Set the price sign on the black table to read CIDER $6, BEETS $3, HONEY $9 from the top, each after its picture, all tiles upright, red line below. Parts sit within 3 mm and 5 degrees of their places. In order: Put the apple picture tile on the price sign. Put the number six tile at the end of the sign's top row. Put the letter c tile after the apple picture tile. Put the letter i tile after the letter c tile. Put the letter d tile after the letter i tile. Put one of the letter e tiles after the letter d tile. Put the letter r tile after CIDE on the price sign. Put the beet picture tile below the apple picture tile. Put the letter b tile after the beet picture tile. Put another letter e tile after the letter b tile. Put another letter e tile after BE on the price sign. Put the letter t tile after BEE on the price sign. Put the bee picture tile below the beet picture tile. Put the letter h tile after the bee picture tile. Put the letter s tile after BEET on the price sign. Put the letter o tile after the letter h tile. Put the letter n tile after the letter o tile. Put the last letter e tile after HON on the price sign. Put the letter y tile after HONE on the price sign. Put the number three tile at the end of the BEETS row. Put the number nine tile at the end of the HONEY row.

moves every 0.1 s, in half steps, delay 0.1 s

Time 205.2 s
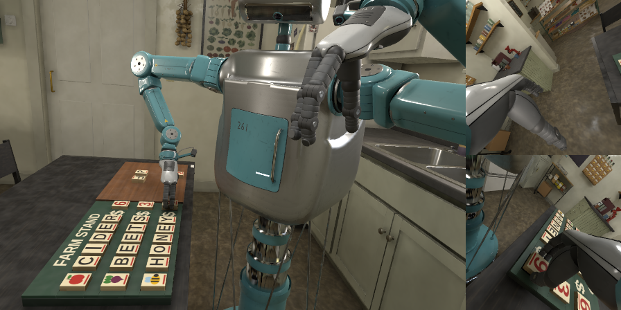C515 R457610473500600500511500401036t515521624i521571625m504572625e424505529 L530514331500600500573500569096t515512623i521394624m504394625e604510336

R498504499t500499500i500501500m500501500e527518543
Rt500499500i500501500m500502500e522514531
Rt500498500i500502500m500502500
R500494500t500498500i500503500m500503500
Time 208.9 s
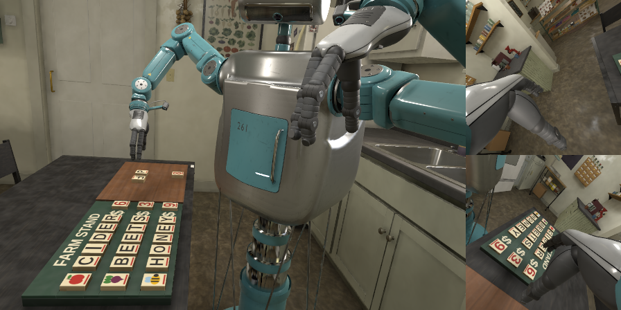C515 R428571485500600500511500401096t515489623i521604625m504604625e453474551 L530514331500600500573500569096t515512623i521394624m504394625e603511336

done
